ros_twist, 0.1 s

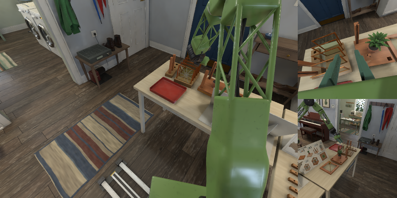R 955 -14 1007, 64 -38 -67, -51 -86 0, 40. Base. Camera 19 209 1556, 68 13 -73, 18 -98 0

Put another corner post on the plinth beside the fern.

twist: {linear: {x: 0.106, y: 0.192, z: 0.021}, angular: {x: 0.00, y: 0.00, z: 0.19}}
gripper: {position: 0.040}
cmd_vel: {linear: {x: 0.000, y: 0.000}, angular: {z: 0.00}}
